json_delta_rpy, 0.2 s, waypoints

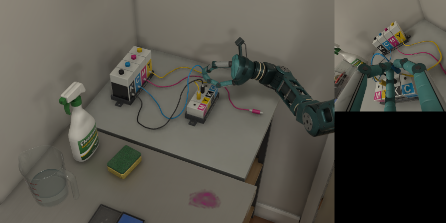R 665 41 967, 70 66 -27, 6 -43 -90, 6, tips 0 -6 150, 15 9 153, -8 5 150. Base. Camera -271 784 1960, 60 -38 -70, -55 -84 -2

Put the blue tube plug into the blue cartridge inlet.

{"arm": {"position": {"x": 0.4, "y": 0.6, "z": -10.7}, "rotation": {"roll": 0.3, "pitch": -0.9, "yaw": 0.0}, "grip": 0.00, "thumb": {"thumb_x": 0.0, "thumb_y": 7.1, "thumb_z": -4.2}, "index": {"index_x": -19.8, "index_y": -10.9, "index_z": -11.2}, "middle": {"middle_x": 12.9, "middle_y": -7.0, "middle_z": -8.0}}}
